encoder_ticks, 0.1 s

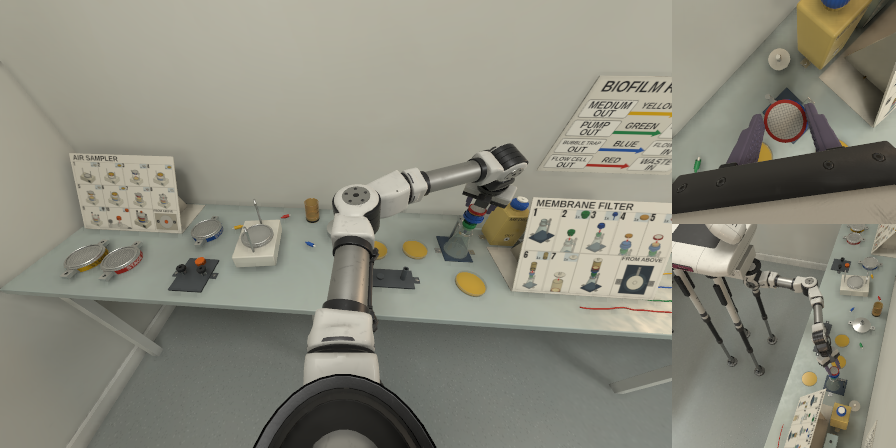R joints -5 95 84 75 106 73 -40, 844 -392 217, 43 -27 -86, -54 -84 0, 50. Torso joints 630. Base. Camera 253 7 648, 74 6 -67, 8 -100 0
1994,3128,3005,2906,3254,2881,1593,50,630,0,0,2048

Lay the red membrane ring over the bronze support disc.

1993,3123,3009,2909,3259,2877,1590,47,630,0,0,2048
